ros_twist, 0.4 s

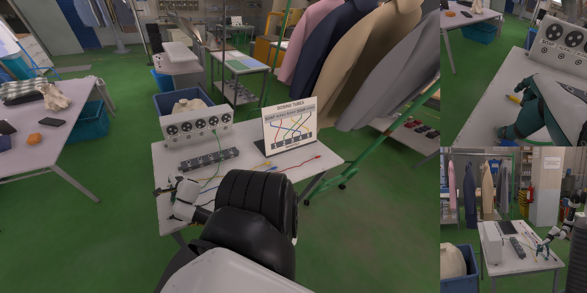R 373 -311 873, 36 17 -92, 66 -74 12, 53, tips 15 0 125, 15 94 126, 6 44 74, -10 40 66, -22 39 60. Base. Head -67 45. Camera 25 -79 1514, 27 -65 -71, -92 -39 1

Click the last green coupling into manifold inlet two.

twist: {linear: {x: 0.004, y: -0.002, z: -0.058}, angular: {x: 0.00, y: 0.00, z: 0.00}}
gripper: {position: 0.053}
thumb: {thumb_x: 0.000, thumb_y: 0.000, thumb_z: 0.000}
index: {index_x: 0.000, index_y: 0.000, index_z: 0.000}
middle: {middle_x: 0.000, middle_y: 0.000, middle_z: 0.000}
ring: {ring_x: 0.000, ring_y: 0.000, ring_z: 0.000}
little: {little_x: 0.000, little_y: 0.000, little_z: 0.000}
cmd_vel: {linear: {x: 0.000, y: 0.000}, angular: {z: 0.000}}
head: {pan: 0.00, tilt: 0.00}
